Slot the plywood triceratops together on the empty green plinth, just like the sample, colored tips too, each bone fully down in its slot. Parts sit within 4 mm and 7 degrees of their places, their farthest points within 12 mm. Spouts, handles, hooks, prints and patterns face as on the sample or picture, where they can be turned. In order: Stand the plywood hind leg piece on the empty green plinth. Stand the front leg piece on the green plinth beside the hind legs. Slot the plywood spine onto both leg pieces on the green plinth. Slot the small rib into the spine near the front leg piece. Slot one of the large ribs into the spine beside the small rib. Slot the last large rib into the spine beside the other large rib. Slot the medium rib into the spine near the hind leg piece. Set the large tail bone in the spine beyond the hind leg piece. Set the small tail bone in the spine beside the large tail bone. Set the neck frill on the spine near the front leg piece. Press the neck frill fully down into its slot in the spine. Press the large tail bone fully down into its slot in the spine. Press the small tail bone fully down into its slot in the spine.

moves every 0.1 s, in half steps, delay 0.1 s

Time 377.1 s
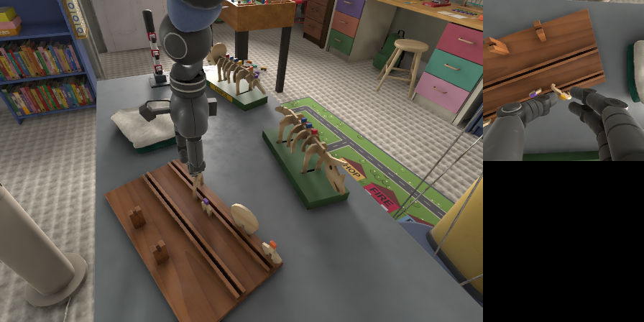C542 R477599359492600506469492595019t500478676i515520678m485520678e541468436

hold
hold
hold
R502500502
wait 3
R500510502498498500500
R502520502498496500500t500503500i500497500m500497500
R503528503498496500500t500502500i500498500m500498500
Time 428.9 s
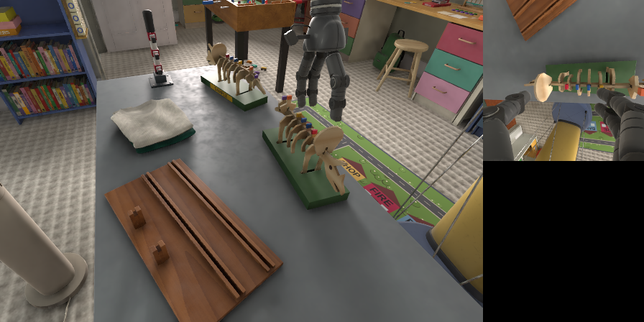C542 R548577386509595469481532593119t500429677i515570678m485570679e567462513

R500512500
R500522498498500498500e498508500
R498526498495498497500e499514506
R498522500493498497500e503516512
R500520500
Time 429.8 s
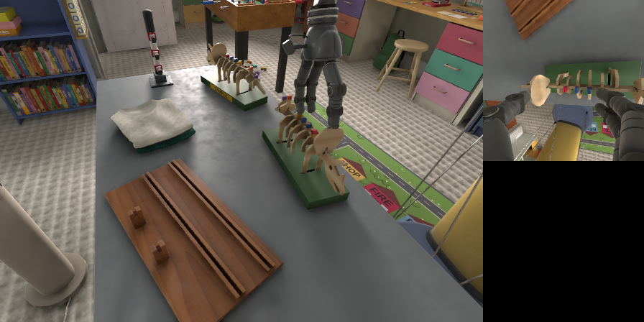C542 R548582385509595470481531593118t500428677i515568677m485570679e564463510

R502532500503500497500t500503500i500502501
Rt500506501
Rt500509502i500503502
Rt500510502
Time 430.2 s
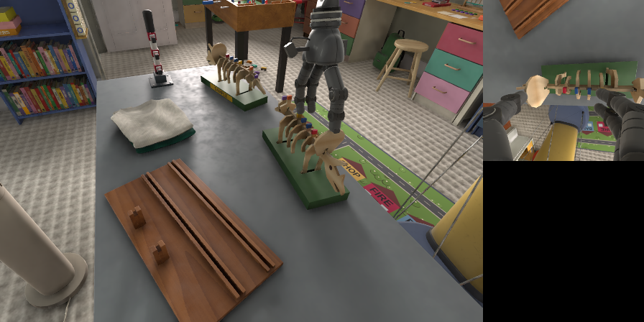C542 R548583385508596474481527594123t500423675i515568677m485569678e563462508

Rt500511502
Rt500512502i500503502
Rt500513502
Rt500513502i500503502
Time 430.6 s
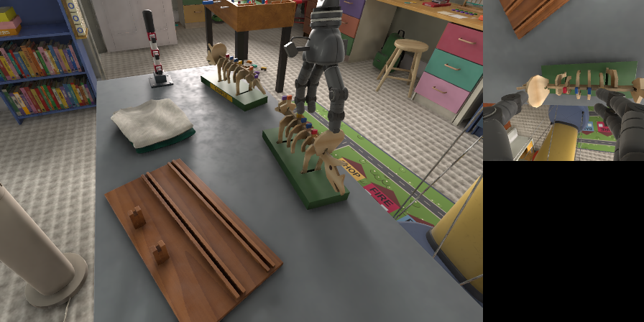C542 R548582385508596474480528594120t500426675i515568678m485569678e563462508

Rt500513502
Ri500504501
Rt500512502i500504501
hold
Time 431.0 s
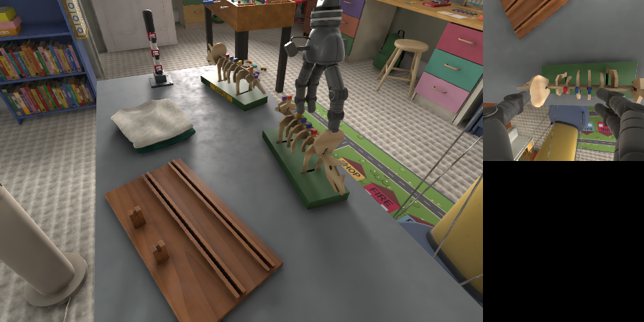C542 R548582385508596473481528594117t500429676i515568678m485569678e563462508

Rt500509501i500499500m500497500
R501534504501500496500t500507501i500497501m500495501
R502536502503500497500t500514501i500490501m500489501
R502536500506500499500t500523501i500484501m500484501
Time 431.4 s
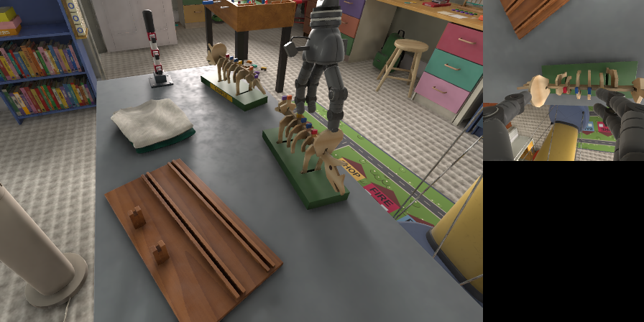C542 R548583385508596474481527594114t500430676i515567677m485566678e562462507

R502536500508500498500t500503501i500499501m500502500
R502530502510500500500
R502516500511500502500t500491499i500509499
R502510500509500502500t500496499i500510499
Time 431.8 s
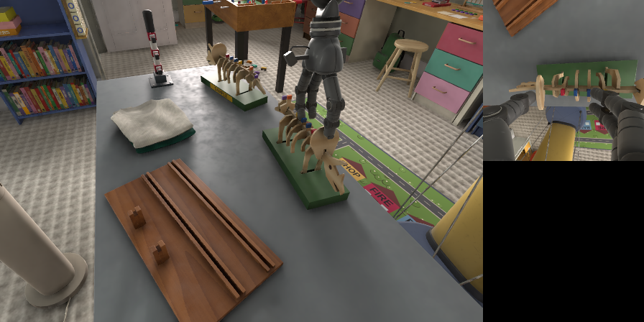C542 R548587385507598480480521596104t500435677i515559679m485564679e559462501

R500510500509500502500i500510499
R500510502509500502500i500510499
R500508502507500503500i500510499
R500506502504500501500i500509499
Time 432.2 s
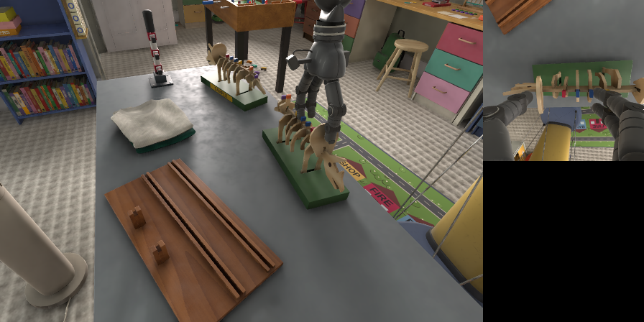C542 R548588384506599486480515597110t500433676i515565678m485566678e557460496

hold
hold
hold
hold
R498498502495502497500
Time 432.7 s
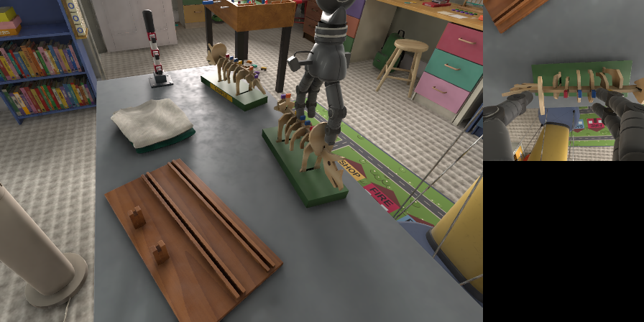C542 R548588385505599487479514597111t500433676i515567678m485566678e557460495

R497494505489502496500
R497490507487502497500i500505499
R499488506487500497500i500504499
R498484502489500498500e520500534
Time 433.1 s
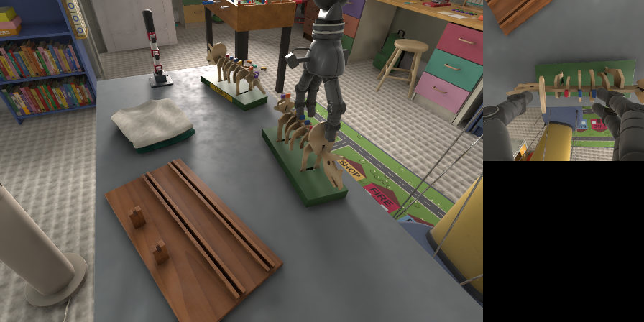C542 R548587385507598481481520596112t500433676i515569678m485566678e560462503

R497482503494500499500t500495501i500506500m500505500e516492523
R498478502498502500500i500505500e512482508
R500474500502500502500t500497500i500500501e505478495
R502472498505500503500i500497501
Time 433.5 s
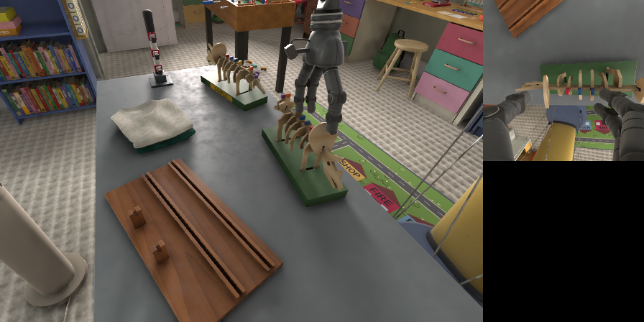C542 R548582386507597477481524595121t500428677i515574678m485570679e562459505

R500474498504500501500
R500488502i500498500
R500496500
hold
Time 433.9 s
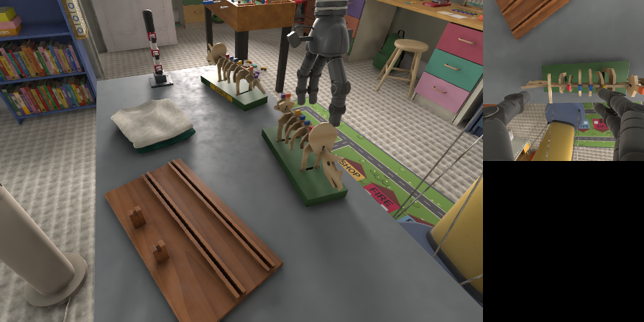C542 R548578386506598479481521596119t500429677i515571678m485570679e563457504

R500502500
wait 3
R500502498t500508500i500492500m500493500
R499502496498498500500t500511500i500488500m500489500
R501502496t500510500i500488500m500489500
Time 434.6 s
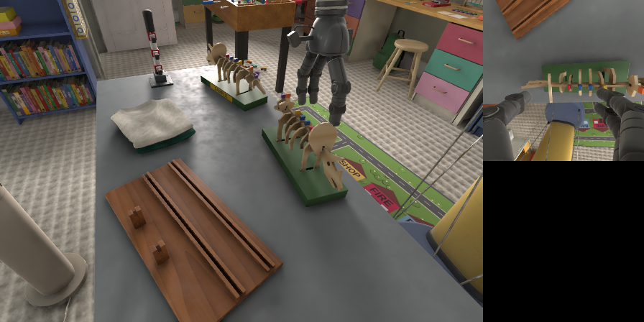C542 R548577385506598479480522596107t500435677i515564678m485565678e563457504

R502502498498498500500t500506500i500488500m500489500
R501502496t500504500i500488500m500489500
R499502496498498500500t500504500i500488500m500489500
R499502496t500507500i500488500m500489500
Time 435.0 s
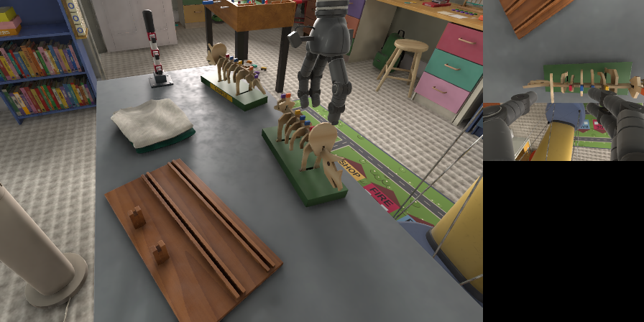C542 R548577384507597478479523595086t500442677i515550678m485551678e562457504

R502502498498498500500t500508500i500488500m500488500
R502502498498498500500t500509500i500488500m500488500
R502502498498498500500t500512500i500488500m500488500
R499502496t500512500i500488500m500487500
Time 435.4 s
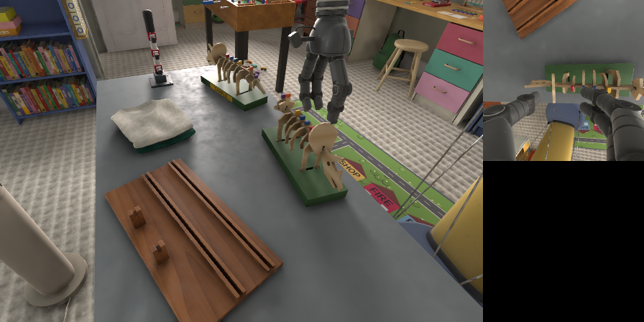C542 R548577384507597477478524594061t500453677i515536678m485538679e563458505

R499502496498498500500t500512500i500488500m500487500
R501502496t500512500i500495500m500489500
R502502498498498500500t500512500i500494500m500494500
R501502496t500512500m500496500
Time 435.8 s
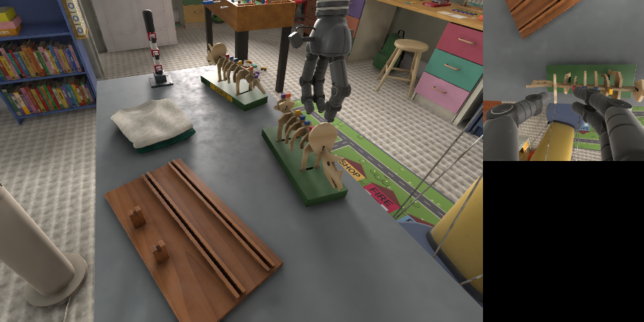C542 R548577383507597476476525594035t500468677i515526678m485524679e563458505

R501502496498498500500t500504499i500494499m500494499
Rt500502500i500499500m500499500
R500502498498498498500t500505499i500496499m500497499
R499502496496498499500t500512496i500492497m500493497
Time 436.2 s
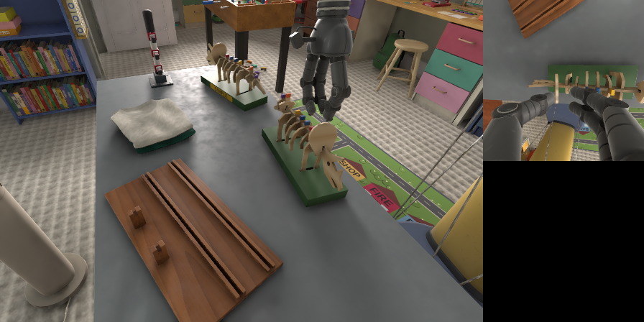C542 R548577382507597475475526593024t500474676i515522678m485521678e563458505

R501502496t500501500i500499500m500500499
Rt500498501i500504501m500504501
R501502496498498500500
Rt500498501m500503501
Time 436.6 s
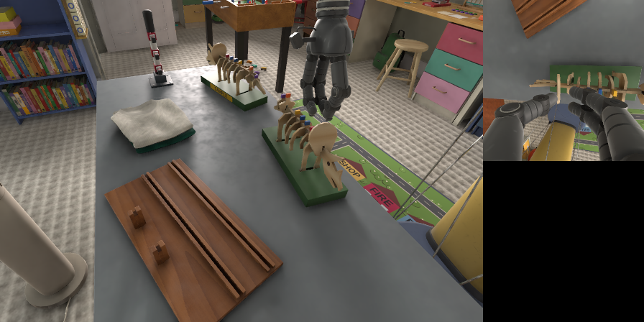C542 R549577381507596473474528593022t500477676i515521678m485522678e563459506

R500502498498498500500
R501502496
R501502496498498500500
R501502496
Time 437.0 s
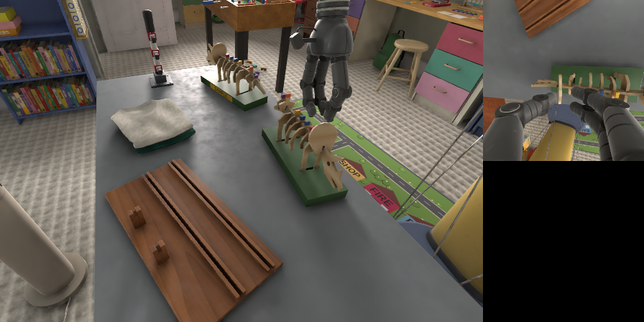C542 R549577380507596472473529592024t500476676i515523678m485522678e563460506

R500502498498498500500
R501502496498498500500
hold
hold
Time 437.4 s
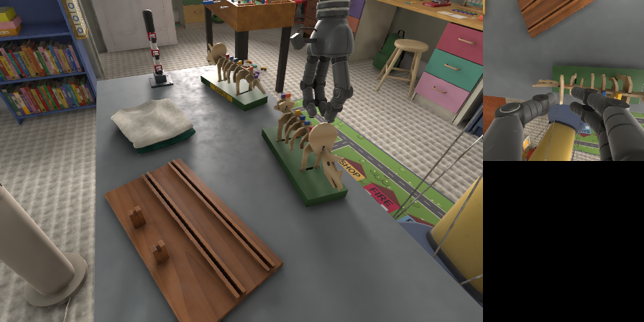C542 R549577380507595471472530591024t500476676i515523678m485522678e563460506

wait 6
R499510496m500499500
R501518494t500506499i500495499m500495499
R502522491500498498500t500503500i500497500m500497500e491508490
R502522491t500505499i500496499m500496499e491508490
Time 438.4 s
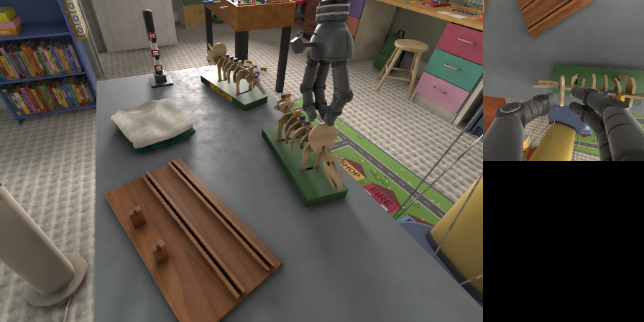C542 R549580378508595471472530591017t500479676i515520678m485519678e561461505

R502524491500500498500t500512496i500490497m500490497e491506490
R500522492t500502500i500498500m500498500
R501518494t500507498i500494499m500494499
R501516496t500493503i500504502m500505502
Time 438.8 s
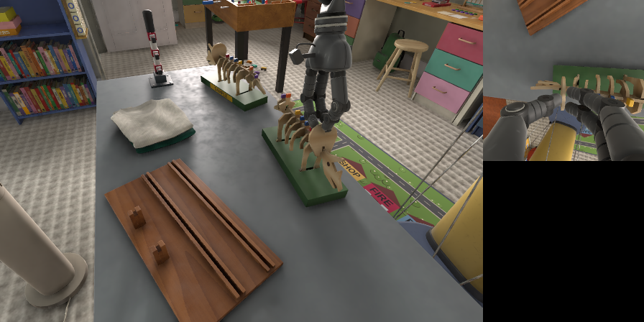C542 R549584377509595471472530591007t500485675i515515677m485514677e560463503

R502510498
Rt500493502
Rt500498501
Rt500505500i500496500m500495500
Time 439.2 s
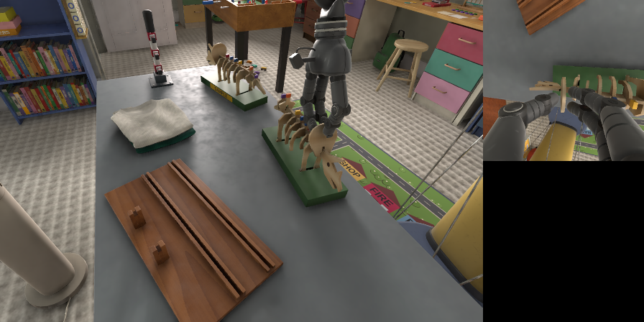C542 R550585376509595471472530591016t500479677i515518678m485518678e559464502

Rm500495500
Rt500506500i500495500m500495500
Rt500505500i500495500m500495500
Rt500505500i500495500m500495500
